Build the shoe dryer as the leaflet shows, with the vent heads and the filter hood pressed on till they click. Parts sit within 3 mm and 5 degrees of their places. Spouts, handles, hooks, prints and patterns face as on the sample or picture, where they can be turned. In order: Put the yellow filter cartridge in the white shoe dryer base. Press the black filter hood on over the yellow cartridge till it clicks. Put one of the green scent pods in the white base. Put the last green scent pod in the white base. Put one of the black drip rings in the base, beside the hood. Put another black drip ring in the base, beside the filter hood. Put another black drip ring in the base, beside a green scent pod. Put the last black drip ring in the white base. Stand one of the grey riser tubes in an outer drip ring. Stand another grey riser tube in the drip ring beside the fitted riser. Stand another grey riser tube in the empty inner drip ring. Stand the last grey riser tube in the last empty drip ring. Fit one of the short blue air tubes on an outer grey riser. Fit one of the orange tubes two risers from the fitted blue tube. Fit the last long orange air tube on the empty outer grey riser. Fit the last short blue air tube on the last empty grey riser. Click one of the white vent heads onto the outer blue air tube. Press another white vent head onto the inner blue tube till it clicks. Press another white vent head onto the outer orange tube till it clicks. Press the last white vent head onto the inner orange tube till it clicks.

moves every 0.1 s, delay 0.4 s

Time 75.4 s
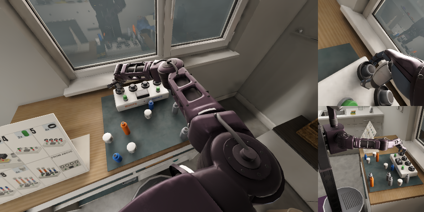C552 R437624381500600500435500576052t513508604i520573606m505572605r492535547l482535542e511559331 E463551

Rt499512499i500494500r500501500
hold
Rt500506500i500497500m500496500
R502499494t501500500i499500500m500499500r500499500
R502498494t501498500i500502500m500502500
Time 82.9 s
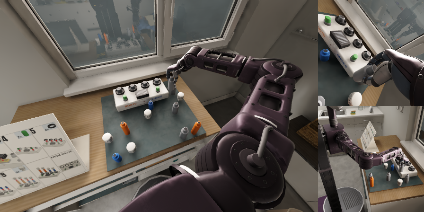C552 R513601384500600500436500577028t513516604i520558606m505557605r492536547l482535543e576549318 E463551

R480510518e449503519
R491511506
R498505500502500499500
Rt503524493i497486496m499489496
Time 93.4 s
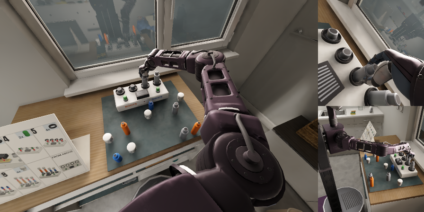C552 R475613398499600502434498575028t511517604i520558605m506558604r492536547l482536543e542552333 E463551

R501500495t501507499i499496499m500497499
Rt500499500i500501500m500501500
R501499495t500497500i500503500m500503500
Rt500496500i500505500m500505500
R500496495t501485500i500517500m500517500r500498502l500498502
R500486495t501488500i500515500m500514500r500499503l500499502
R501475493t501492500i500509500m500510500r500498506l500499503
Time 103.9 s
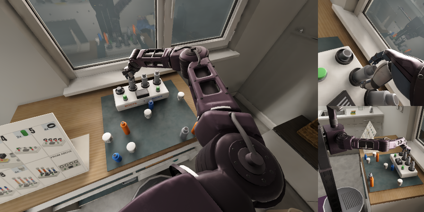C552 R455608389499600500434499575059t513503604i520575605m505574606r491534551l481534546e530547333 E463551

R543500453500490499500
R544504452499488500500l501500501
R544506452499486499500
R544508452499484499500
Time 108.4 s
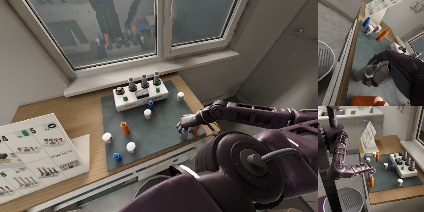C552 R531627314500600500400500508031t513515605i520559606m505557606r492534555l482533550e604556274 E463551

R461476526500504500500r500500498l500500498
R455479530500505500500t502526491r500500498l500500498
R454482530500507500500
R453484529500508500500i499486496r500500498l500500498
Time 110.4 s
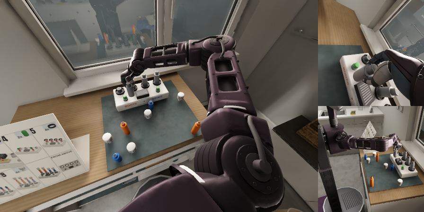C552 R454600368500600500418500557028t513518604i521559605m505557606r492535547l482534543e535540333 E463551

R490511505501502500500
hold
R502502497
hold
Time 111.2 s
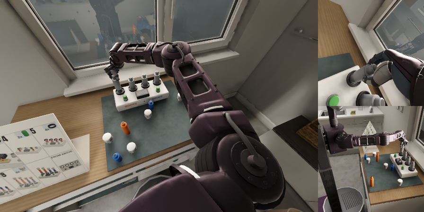C552 R436602382500600499422501563028t513518604i521559605m505557606r492535547l482534543e514545332 E463551

R503502496503500501500
R503505495
R503508495
R502512495
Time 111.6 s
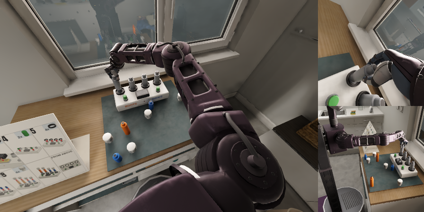C552 R436602382500600500422500563028t513518604i521559605m505557606r492535547l482534543e514545332 E463551

R501514495
R502516495
R502518495
R503519497e484517496
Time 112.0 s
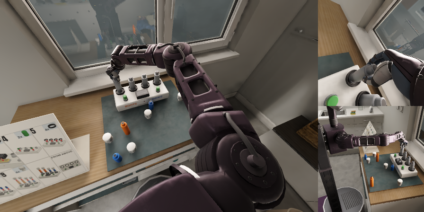C552 R436605382499600502422498563028t513518604i521559605m505557606r492535547l482534543e515547332 E463551

R503516497e485517496
R502507496
R502503494
R502502494
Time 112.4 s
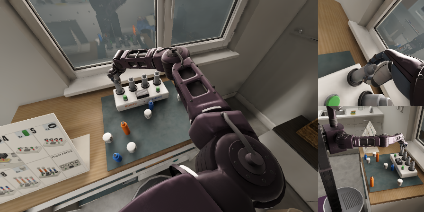C552 R436610383499600502422498563028t513518604i521558605m505557605r492535547l482534543e513550332 E463551

hold
hold
R502501494t502521495i498490498m500490497r500501500l500501500
R502500494t500507499i499497499m500497499
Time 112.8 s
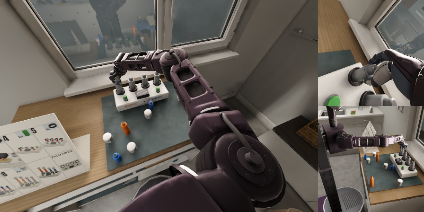C552 R436612383499600502422498562028t513517604i521558605m505556605r492535547l482534543e513550332 E463551

Rt500499500i500501500m500501500r500499500l500499500
R502499494t500497500i500503500m500503500r500499500l500499500
Rt500495500i500505500m500505500
R501495494t500488500i500514500m500516499r500500503l501499503
R501486494t500491500i500511500m500513499
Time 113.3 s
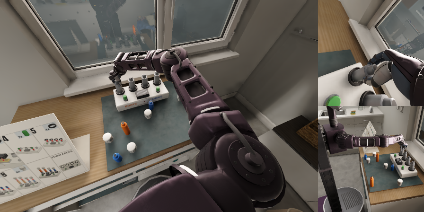C552 R436612383499600502422498563030t513516604i521559605m505558606r492535548l482535543e513550332 E463551

R503476493501500500500t500496500r500500506l500501504
R512468489503497499500i499501500m500502500l500500504
R522466485505494499500
R536477479507491498500r500500502e536489503
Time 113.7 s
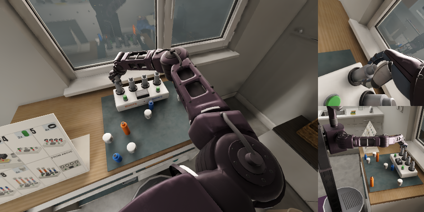C552 R436610383499600502422498563052t513506604i521571605m505571605r492534550l482533545e514549332 E463551

R546493474508489497500l500500501e544494501
R549506472509487496500e545502499
R547512473510486495500e541508497
R544517475511485494500e537510495
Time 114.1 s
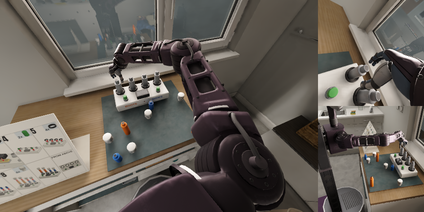C552 R444598379500600508418495557053t512506604i520572605m505573605r492534554l482533549e526541333 E463551

R543520475511484493500
R543524475510485492500
R544527475509486492500
R542531476508489494500
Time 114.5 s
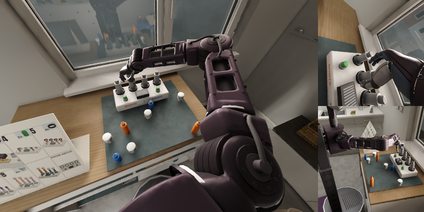C552 R462601371502597523409493540053t512506604i520572605m505573605r492534555l482533550e546541331 E463551

R537533478506491495500
R526531483503494496500
R515526489502497497500
R505516494
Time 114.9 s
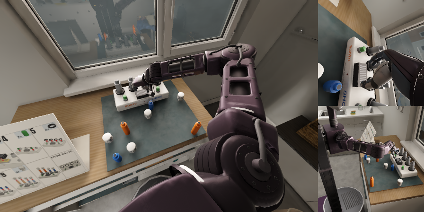C552 R481612363505592538402497520053t512506604i520572605m505573605r492534555l482533550e562547326 E463551

hold
hold
R500501496
hold
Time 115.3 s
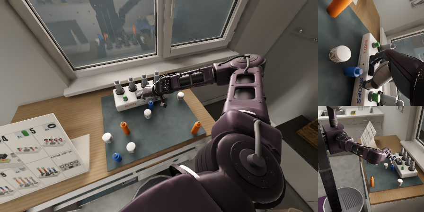C552 R487620360506591541401500516053t512506604i520572605m505573605r492534555l482533550e567551323 E463551

hold
R499508497t500506500i500495500m500495500
R498515498
R498523498i500495500m500495500
R499525497500499500500t500504500i500495500m500495500
R500522496t500504500i500495500m500495500
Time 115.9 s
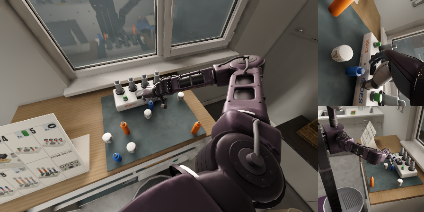C552 R487621360506591541401500516053t512506604i520572605m505573605r492534555l482533550e567551324 E463551

R500516496t500504500i500495500m500495500
Rt500504500i500495500m500495500
R500504497t500504500i500495500m500495500
Rt500504500i500495500m500495500
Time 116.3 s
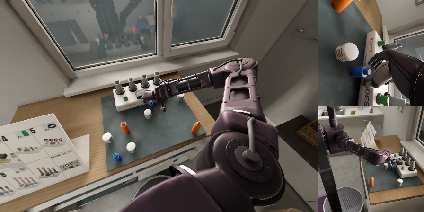C552 R486629360506591540401500516040t513513604i520565605m505566605r492534555l482533550e565555325 E463551

Rt500504500i500495500m500495500
Rt500504500i500495500m500495500
Rt500499500i500501500m500497500
Rt501510498i499496499m500496498
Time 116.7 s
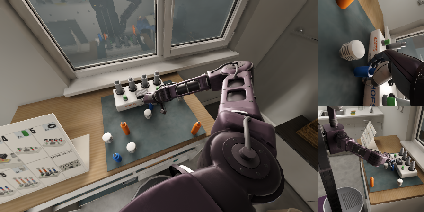C552 R486632360506591541401500515029t513518604i520559605m505559605r492534555l482533550e564556325 E463551

R500496497t502521494i499491497m499492496r500500497l500500498e489494506
R500486497499501500500t503528491i498487496m499489495l501500498e492489505
R500472500499503500500
R501461504500505500500t502526491i498486495m500487495r500500498l501501498
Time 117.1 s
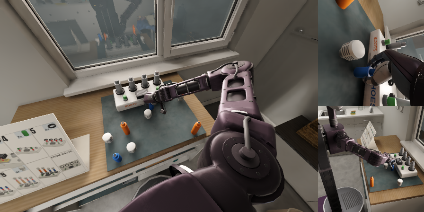C552 R486631360506591541401500515027t512517605i520557606m505556606r492534555l482533550e564556325 E463551

R502454510500507500500r500500498
R503452516499510500500r500500498l500500498
R504454522499513499500t501519495i499490498m500491497r500500498l500500498
R505457528499515499500r499500498
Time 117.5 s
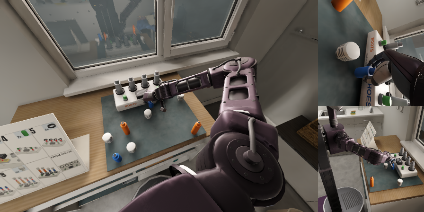C552 R486624361507592540402499518023t513521604i519556605m505556605r492534552l483533548e566551324 E463551

R505461533500517500500r499500498l500500498
R506465537500517500500i498490497r500501498
R508470540500516499500t503522493i498489496m500490496l500501499e473487512
R509475544501514499500t503524492i498488496m500489496r500501499l500501499e471488512
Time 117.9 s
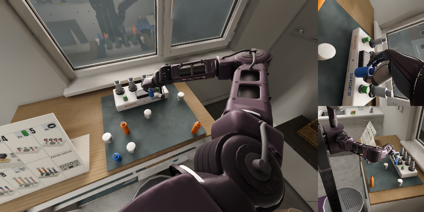C552 R488605369513592538405500532023t512520604i520555605m505556605r492534550l482534545e567544324 E463551

R509481545501512499500t504527490i498487495m499487494r500501499e467491513
R509489543501509499500l500501499
R507498535501507499500
R505508522i498486495m500488495r499501500
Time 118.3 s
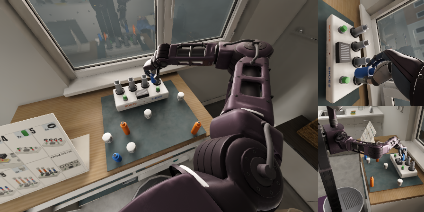C552 R491592385521592533415500552023t512520604i520555605m505556605r492535548l482534544e561539326 E463551

R503511509501502500500
Rt503522493i498487496m501489496
Rt502518495i499490497m501491497
R500501495
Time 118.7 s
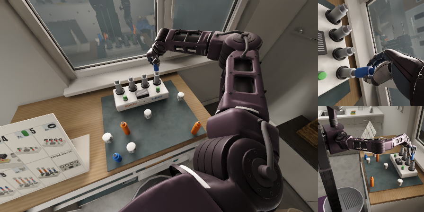C552 R494589402525592531422501562022t512521604i520556605m504555605r492536547l482535543e554538328 E463551

Rm500491497
Ri498490497
R500501496499500501500
R501501496498500502500
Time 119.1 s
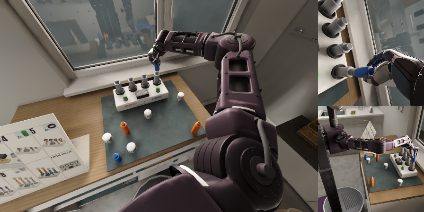C552 R494591404525592531422500563023t513520604i520555605m505556605r491536547l482535543e554539329 E463551

R501501496497500503500
R501501497496500504500
R501501497496500504500
R501501496
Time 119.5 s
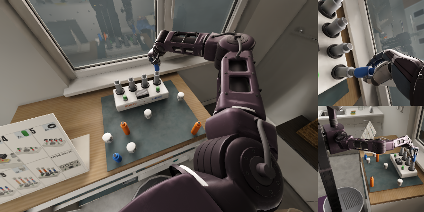C552 R494591404524592531422500563023t513520604i520555605m505556605r491536547l482535543e554539329 E463551

R501504495499500501500
R500508495
R500511495
R500513495
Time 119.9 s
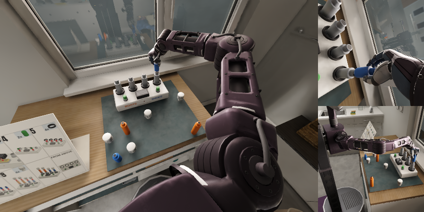C552 R494592404520594526422499563023t513520604i520555605m505556605r491536547l482535543e554540329 E463551

R500515494
R500518494t504521493i498489497m499490496
R501519495t505524492i498488496m499488495
R502517496t505526491i498486496m500487495
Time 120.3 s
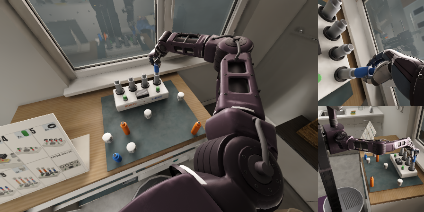C552 R494594404519595526422498563023t512520604i520555605m505556605r491536547l482535543e554541329 E463551

R502510496
R501504495m500488495
hold
hold
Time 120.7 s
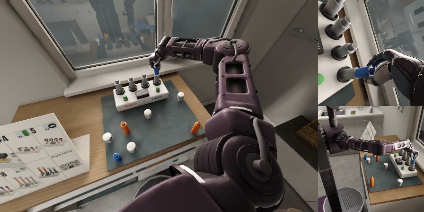C552 R494599404519595526422498563022t512521604i520555605m505555605r491536547l482535543e553543330 E463551

R501503495t503521494i498490497m500491497
R501502495t501507498i499497499m500497499
R500501495t500499500i500501500m500501500
Rt500497500i500503500m500503500
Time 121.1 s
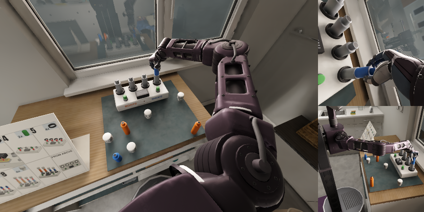C552 R494599405519595526422498563022t512520604i521555605m505555605r491536547l482535543e553543330 E463551

R500500494t500496500i500505500m500505500
R501497494t501485500i500518500m500517500r500498502l500499503
R501487495t501487500i500515500m500514500r500499503
R502477493499499500500t501492500i499510500r500498506l501498505e488493503
R508472482498498500500t500499500l500499502
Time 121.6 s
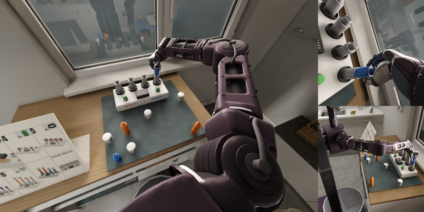C552 R494600404519595526422499563028t512517604i521557605m505558605r491536547l482535543e553543329 E463551

R516474469498497500500i499500500r500500503l501498503
R525484457497496501500r500500502l501499502
R530494450496496501500
R531503448495494501500r500500502l500500501
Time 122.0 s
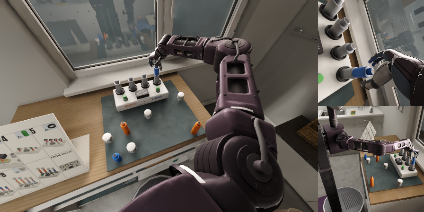C552 R495594403519595525422499562055t513505605i520572606m505572605r491534552l482534547e556539328 E463551

R530508448494493501500
R530510448493492501500l500500501
R531511448492491502500
R531512448492490503500
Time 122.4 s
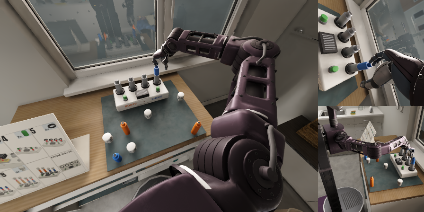C552 R504588388516596523419500558054t513506605i520572606m505572605r491534554l482532549e573542319 E463551

R531514448492489503500
R530514449492489503500e520520470
R530515449492490503500e519520468
R530516449493490503500e517518466
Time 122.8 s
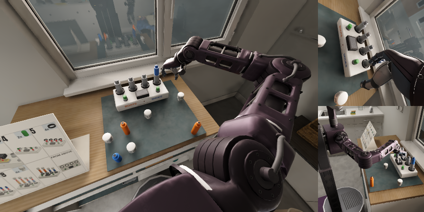C552 R516592369512598517413502549054t513506605i520572606m505572605r491534556l482532550e588550306 E463551

R531517449494491503500e515515463
R531517449495492503500e512516461
R529518450495494502500e510514460
R529519451496495502500e507511460
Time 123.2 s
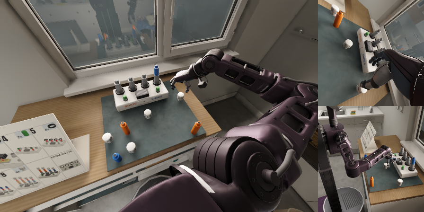C552 R528597350506599509407502536054t513506605i520572606m505572605r491534556l482532550e599560289 E463551

R527519455496495501500e504508465
R521517465
R513515477498498501500
R506510488
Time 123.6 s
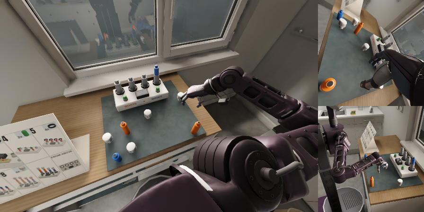C552 R539604332502600503404501527054t513506605i520572606m505572605r491534556l482532550e604567268 E463551

hold
hold
hold
R500507498t500504500i500496500m500495500
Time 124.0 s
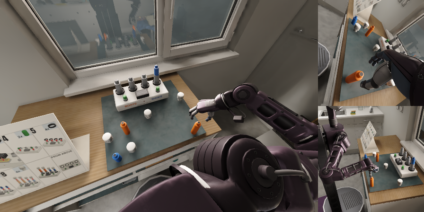C552 R546610320500600501403500523054t513506605i520572606m505572605r491534556l482532550e604569256 E463551

R500514499
R500521499t500504500i500496500m500495500
R500523499t500504500i500496500m500495500e498507517
R500520498t500504500i500495500m500495500
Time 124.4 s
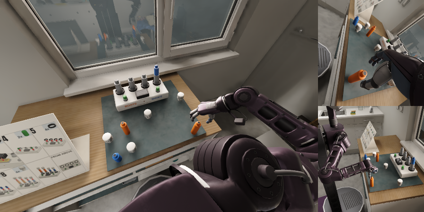C552 R547611320500600500403500523052t513507605i520571606m505571605r491534556l482532550e604569255 E463551

R500514498t500504500i500495500m500495500
R500508498t500504500i500495500m500495500
Rt500504500i500495500m500495500
Rt500505500i500494500m500495500
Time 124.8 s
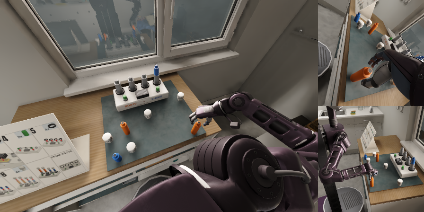C552 R547620320500600500403500523039t513512605i520565606m505564605r491534556l482532550e604571256 E463551

Rt500505500i500494500m500495500
Rt500505500i500494500m500495500
Rt500501500i500498500m500495500
Rt500502500i500498500m500499500
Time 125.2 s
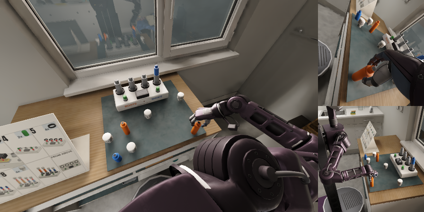C552 R547622320500600500403500523030t513517605i520559606m505558605r491534556l482532550e603571256 E463551

R498494499t501513497i499493498m500496498r500500499l500501499
R496484501t502524493i499489496m499492496r500500497l501500498
R487475507500502500500t503529490i498486495m499488495
R475471517500503500500i498486495l501501498e498493548
